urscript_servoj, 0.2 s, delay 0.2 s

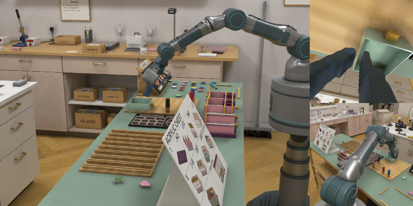R joints -27 62 57 -12 38 27, 779 341 931, 40 6 -91, -13 99 0, 13. Torso joints 235. Base. Camera 72 2250 1522, 31 -90 -30, -95 -33 -1
servoj([-0.4662, 1.0901, 1.0002, -0.2123, 0.6604, 0.4754])
rq_move(218)
set_torso([0.235])
set_base([0.000, 0.000, 0.0000])

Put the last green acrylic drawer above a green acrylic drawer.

servoj([-0.4640, 1.1241, 0.9982, -0.2195, 0.6288, 0.4834])
